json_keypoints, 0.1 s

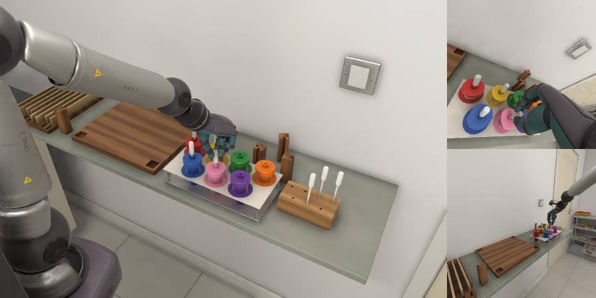R 436 -231 146, 0 0 -100, 76 -65 0, 6, tips 16 34 125, 24 55 125, 7 56 126, -10 40 63, -22 39 57. Base. Camera -289 -422 762, 76 18 -63, 23 -97 -1
{"arm": {"points": [435.7, -231.4, 265.6, 425.9, -222.6, 145.6, 445.8, -239.5, 145.6], "thumb": [15.5, 34.0, 124.8], "index": [24.1, 54.7, 125.3], "middle": [6.8, 55.5, 125.5], "ring": [-10.1, 40.4, 62.9], "little": [-21.7, 39.4, 56.6]}, "base": [0.0, 0.0, 0.000]}

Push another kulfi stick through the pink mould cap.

{"arm": {"points": [435.9, -228.7, 266.1, 427.7, -224.0, 146.1, 443.0, -236.9, 146.2], "thumb": [15.9, 37.1, 124.2], "index": [23.8, 53.5, 124.9], "middle": [6.7, 54.0, 124.9], "ring": [-10.2, 40.0, 62.8], "little": [-21.4, 39.3, 56.5]}, "base": [0.1, 0.0, 0.000]}
